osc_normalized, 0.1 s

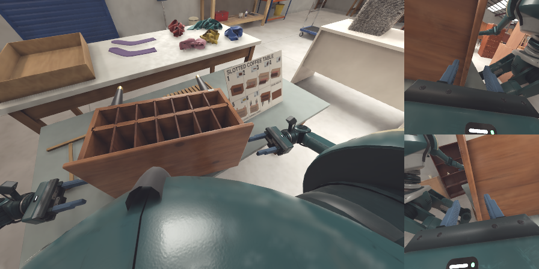R 317 -303 139, 1 100 1, 100 -1 -4, 56. L 327 299 134, -2 -100 -1, -100 2 6, 56. Base. Head -17 52. Camera 101 -22 581, 59 -18 -79, -29 -96 0

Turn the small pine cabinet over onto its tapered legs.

[0.013, 0.068, -0.013, 0.000, 0.000, 0.000, -0.02, 0.023, -0.053, 0.020, 0.000, 0.000, 0.000, -0.02, 0.000, 0.000, 0.000, 0.000, 0.000]
